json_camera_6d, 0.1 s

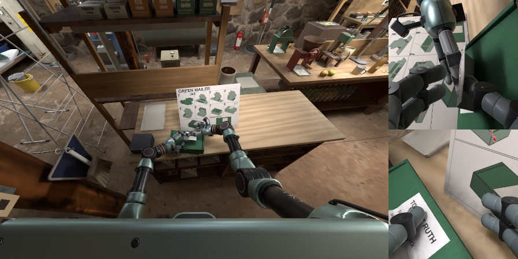R -1 1 860, -76 1 65, 54 -54 65, 58, tips 0 -39 146, 12 37 146, -12 37 147. L -47 47 769, 75 -35 56, 3 86 50, 14, tips 0 17 145, 12 -14 146, -12 -15 147. Base. Head 0 53. Camera 1619, 0 -60 -80
{"right": {"position": [-0.001, 0.001, 0.860], "rotation": [-0.355, -0.843, -0.405, 0.542, -0.538, 0.645], "gripper": 0.058, "thumb": [0.000, -0.039, 0.146], "index": [0.012, 0.037, 0.146], "middle": [-0.012, 0.037, 0.147]}, "left": {"position": [-0.047, 0.047, 0.769], "rotation": [0.659, 0.360, -0.660, 0.030, 0.865, 0.502], "gripper": 0.014, "thumb": [0.000, 0.017, 0.145], "index": [0.012, -0.014, 0.146], "middle": [-0.012, -0.015, 0.147]}, "base": [0.000, 0.000, 0.000], "head": [0.000, 0.926]}

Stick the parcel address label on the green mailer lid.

{"right": {"position": [0.000, 0.007, 0.865], "rotation": [-0.371, -0.836, -0.404, 0.545, -0.548, 0.635], "gripper": 0.057, "thumb": [0.000, -0.036, 0.146], "index": [0.012, 0.038, 0.146], "middle": [-0.012, 0.038, 0.146]}, "left": {"position": [-0.048, 0.047, 0.771], "rotation": [0.659, 0.307, -0.687, 0.030, 0.902, 0.431], "gripper": 0.014, "thumb": [0.000, 0.016, 0.146], "index": [0.012, -0.015, 0.146], "middle": [-0.012, -0.014, 0.147]}, "base": [0.000, 0.000, 0.000], "head": [-0.001, 0.926]}
